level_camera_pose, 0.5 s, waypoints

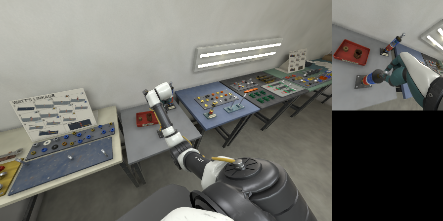R -18 502 574, -1 100 0, 8 0 100, 0, tips 15 36 124, 16 55 126, 7 43 67, -10 40 60, -21 40 54. Base. Head -32 43. Camera 806, 0 68 73, 100 0 0
R495626393499600500508500600000t500500500i500500500m500500500r500500500l500500500 B500500500 E500500

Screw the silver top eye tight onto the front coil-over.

R495626393500600500591500542000t501509497i502488496m500501496r499502497l500501498 E501500
